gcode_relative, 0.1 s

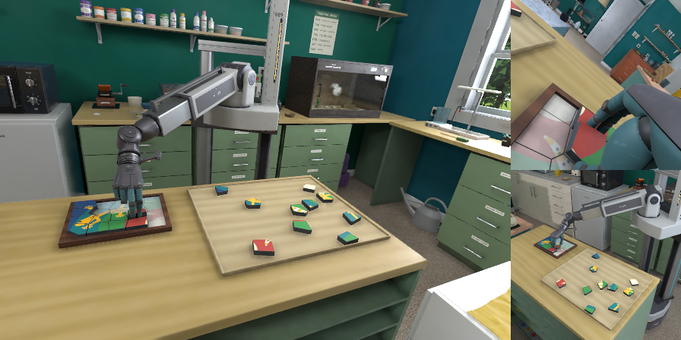R 704 -197 38, 23 10 -97, 89 37 25, 42, tips 15 17 122, 24 72 123, 7 74 123, -8 29 64, -17 31 56. Base. Camera 1405 136 490, -92 0 -38, -4 100 9

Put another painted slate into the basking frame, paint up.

G91 G1 X1.9 Y0.0 Z-0.7 A0.0 B0.0 C0.0 S26.7
